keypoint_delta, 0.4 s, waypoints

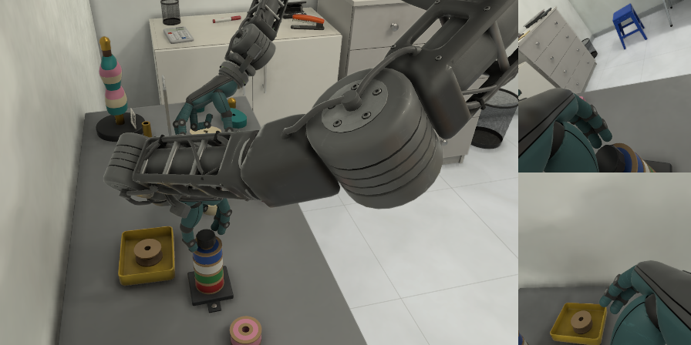R -106 501 813, 5 76 -64, -100 0 -7, 68, tips 15 5 125, 24 88 125, 6 88 125, -10 40 66. L -92 567 605, -1 100 0, -63 -1 -77, 46, tips 15 -16 124, 23 -77 125, 7 -77 126, -10 -41 65. Base. Camera 702, 0 58 81, 100 0 0

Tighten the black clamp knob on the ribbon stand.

R500500500505501500496500500t500500500i500501500m500501500r500500500 L501499502552501490448500509t500499500i500499500m499500500r500501502 B500500500
